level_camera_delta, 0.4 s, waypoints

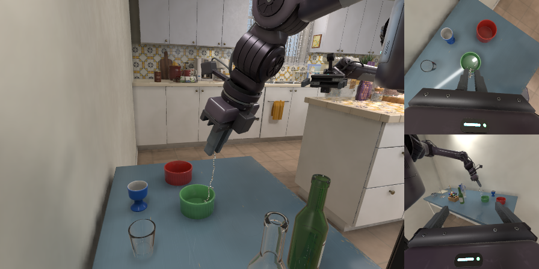R 434 60 815, -63 11 -77, -77 4 64, 110. L 30 174 447, -30 91 30, 71 0 70, 14. Camera 354, 1 31 95, 100 -3 0

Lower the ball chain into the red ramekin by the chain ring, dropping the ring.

R500500500500500500500 L499490500500500500497
